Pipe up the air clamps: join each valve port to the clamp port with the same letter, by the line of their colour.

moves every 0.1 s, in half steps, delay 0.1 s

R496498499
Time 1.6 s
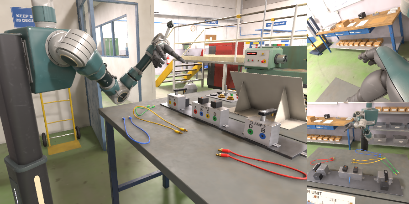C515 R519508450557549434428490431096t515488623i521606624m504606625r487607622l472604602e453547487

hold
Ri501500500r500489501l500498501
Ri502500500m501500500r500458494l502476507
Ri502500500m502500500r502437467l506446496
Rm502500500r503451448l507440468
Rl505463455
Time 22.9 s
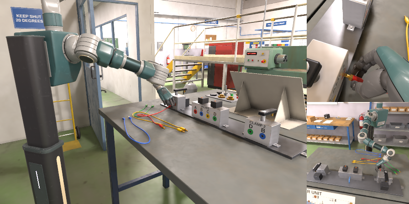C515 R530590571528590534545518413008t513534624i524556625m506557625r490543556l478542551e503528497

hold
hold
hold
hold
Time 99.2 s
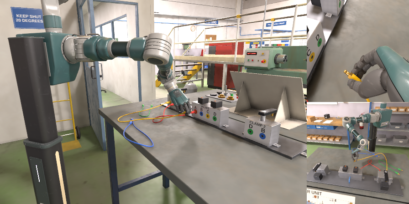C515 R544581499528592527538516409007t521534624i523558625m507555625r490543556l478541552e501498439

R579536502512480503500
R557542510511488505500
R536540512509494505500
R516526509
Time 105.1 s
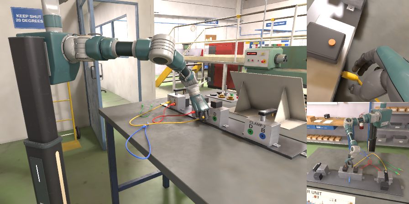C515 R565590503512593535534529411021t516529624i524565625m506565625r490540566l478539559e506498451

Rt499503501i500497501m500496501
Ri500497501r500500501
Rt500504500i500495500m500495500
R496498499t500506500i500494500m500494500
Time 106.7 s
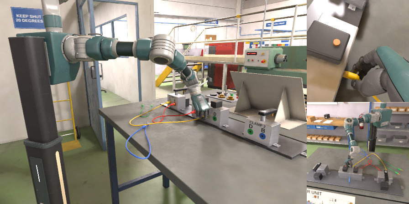C515 R565590503508594533535529411001t513537624i525555626m505552624r490540560l479541554e507498453

Rt504522492i497488496m500493497l500501498
R498498499t505525490i497487495m500491496
R501502498t505527488i497485494m500490495r499501499l500501498
R501504498t506530486i496484493m500489494
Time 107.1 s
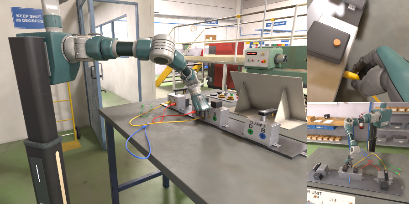C515 R565590503508594533535529411001t513537624i524555626m506552624r490541557l478542552e507498453

R502502501t506534484i496482492m499487493r500501499
R505500504t507537481i496480491m497485492r500501499
R507498506t507538480i494480491m497484491
R508496509r500502499
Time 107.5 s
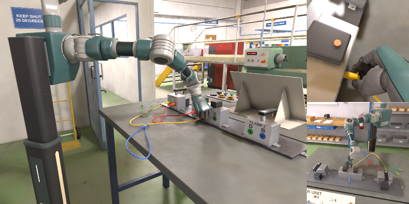C515 R566591503507594533535529411000t511539624i522555626m506551624r490542556l478542551e507498454

R508496509i497479490
R512494510
R513494512
R517494513
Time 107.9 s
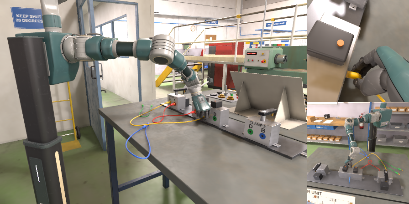C515 R566591503507594533534529411000t510542623i524554626m506550624r490543556l478542551e507498456

R518494516
R520492516
R519492514501498498500m499486491
R518490511
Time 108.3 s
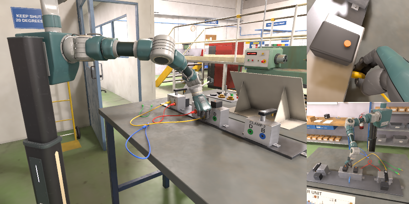C515 R568591505507594533534529410000t508544622i524553625m506551625r490543556l478542551e508499458

hold
Rt512532482
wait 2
R499494502t506517493i498490496m500491495
R492496498t501500500i500499500m500499500
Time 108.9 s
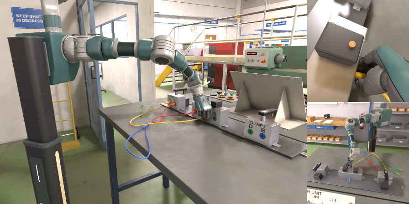C515 R569591506507594532534528411000t508544622i524553625m506552625r490543556l478542551e508499459

R490498497t500499500i500501500m500501500
Rt499499500i499501500m499501500
R492496498t499499499i499502499m500502499
R491496495t499498499i500502499m500502499
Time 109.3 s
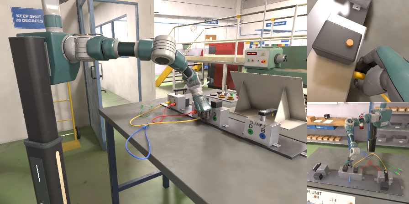C515 R568592505508594533535529411000t508541622i524555626m506554626r490543556l478542551e508499457

R485492487503502497500t503490501i500509500m500509500r500498504l500499503
R480486482504502493500t505486502i500511500m500511500
R483488485504502493500t506489502i500508500r500498507l501498506
Ri500503500r500500504l500499503
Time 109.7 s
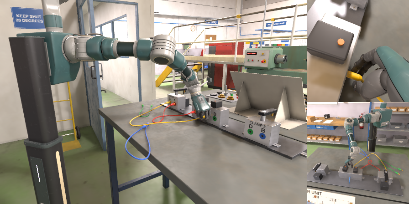C515 R566591504510593534535529411015t511532623i524563625m506562626r490542559l478541553e507498453

R496498501t502499501r500500504
Rl500500502
R498498499t501504500i500498500m501497500r500499503l501499504
R498498501498504501500i500499500m501499499l501499503
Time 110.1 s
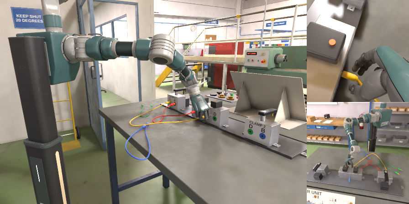C515 R565590503511593535535529411024t514527624i524566625m506566625r490541564l478540556e506498451

R498500506497508503500t502513497i499495499m500494498r500499500l501500500
Rt501500500i500499500m500499500r500500501l500500501
Rt501508498i499496499m500496499r500500499l500500499
Rt502516494i499492498m500493497r500500497l500500498
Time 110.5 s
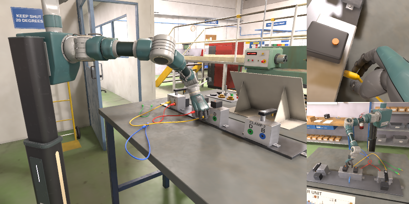C515 R565590504511594534532529410012t515535623i523563625m506562624r490540565l479539559e507498454

Rt502518494m499492497l501500497
Rt502521490i499489496m499491496r500500497
R499496498500496500500t503521491i499488496m499491497r500500497l501501498
R502496494497492503500l500500498
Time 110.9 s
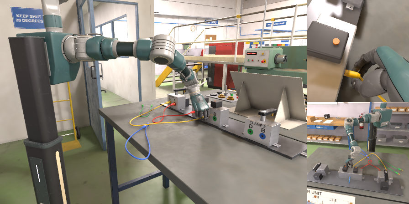C515 R565590504511594534532529410003t515540622i523560624m506557622r490540562l479539556e507498454

R502496494497490503500t503521491m500491497r500500497l500500498
Rt503523490i498488496l500500498
Rm500491497r500501497l500501498
Rt503524489l500501498
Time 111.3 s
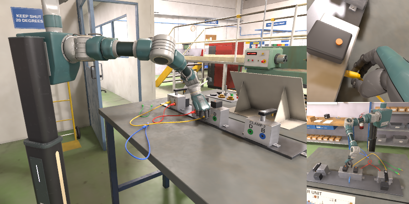C515 R566590503507594533536528411003t515539622i524559624m506556623r491540559l479539554e507498454

Ri498487495m499490496
R498498501t505533482i497482493m499486493r499501499l500501499
R496502505t506535480i496481492m499485492l500501499
R498504508t506536480m499485492r499501499
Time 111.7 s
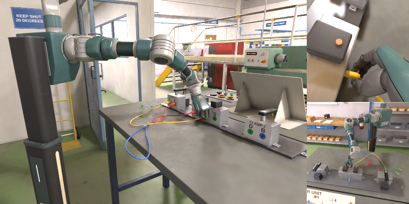C515 R566590503508594533536528411002t515539623i525558624m506555623r490541557l479541552e507498454

R500500508m498484492r500501499l500501499
R502498507i498481491
R507494504i498481492r500501499
R510492507t505530482
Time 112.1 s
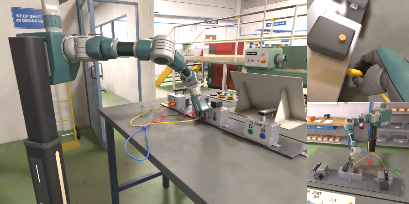C515 R565591505507594532536528411000t516546621i524556624m507551622r490542556l478542551e507498455

R512490510m498488494
R512490510m498487493
R514490510i499481492
R514490510
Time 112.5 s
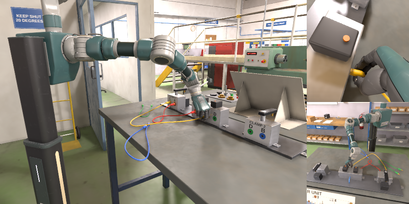C515 R567591505507594532535528411000t514547621i520556624m505550622r490543556l478542551e508499457

R515490513t507530482i500481491
R516488511
R516488511
R514488510e506494514
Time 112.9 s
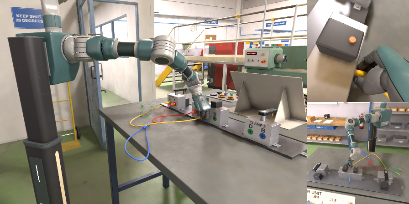C515 R568592506507594532535528411000t514547621i518555624m505550622r490543556l478542551e508499459

hold
R509486507
hold
hold
R499492502t503516492i502489496m500493497
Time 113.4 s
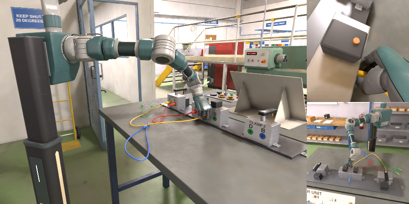C515 R569592507507594532535528411000t514547621i518555624m505550622r490543556l478542551e509498460

R492498498t500499500i500500501m500499500
R492498498i499501500m500501500
Rt499499500i498501500m500502500
R494496500t499495500i500504499m500506500r500499502l500499501
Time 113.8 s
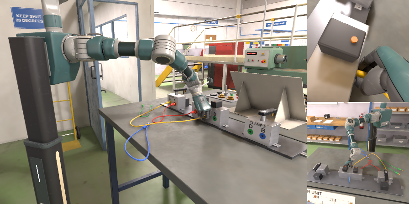C515 R568592507508594533536528411000t515544622i519557625m505551623r490543556l478542551e508498459

R491496495t500487502i502510501m501512502r500499504l500498504
R485490481503500497500t500486502i504510500m501512502r500498507l501497504
R477484471506502493500t501489502i503506501m501509502l501499505
R482486476i503501500r500500502
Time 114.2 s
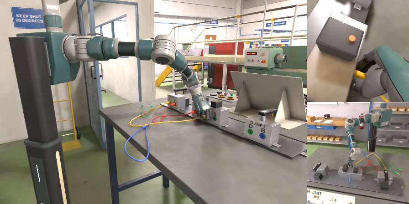C515 R567591506508594533536528411015t514534623i520565625m506562624r490541560l478540554e508498457

R491494489r500500502l500500503
Rr500500502
R498500501t500499500r500499503l500500502
Ri501500500r500500502
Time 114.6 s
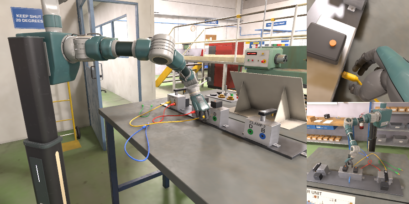C515 R565590503511593535536529411023t515528624i523567625m506566625r490540564l478539558e506498451

Rl501500501
R496498499501502498500t500503500i500496500m500497500
R496500501501508496500t500500501i500501500m500501500
R496500501501510498500t501507498i499497499m500497499r500500499l500500499
